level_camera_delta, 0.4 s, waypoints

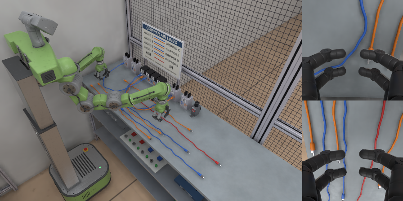R 75 1118 1037, 0 100 0, 65 0 76, 22, tips 18 -19 131, 18 19 131, -18 19 131, -18 -19 131. L -402 1164 1536, 0 100 0, -74 0 -67, 22, tips 18 19 131, 18 -19 131, -18 -19 131, -18 19 131. Base. Camera 1217, 0 68 73, 100 -1 0

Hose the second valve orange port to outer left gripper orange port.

R497499495501500500501t500499501i500501500m500500500r500500501 L498497495501500500499t500500500i500500500m500500500r500501500 B460487500
